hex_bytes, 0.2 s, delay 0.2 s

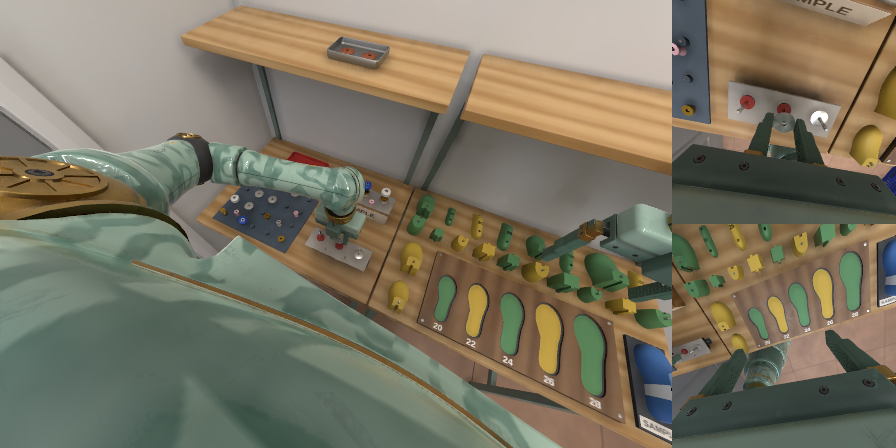R 402 340 114, 0 100 0, 84 0 -54, 110. L 9 545 281, 0 100 0, 89 0 -45, 29. Base. Head 32 59. Camera 632, 0 86 51, 100 0 0

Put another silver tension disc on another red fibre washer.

8008008008008008000007FE7FF812800800800D29800800800800800
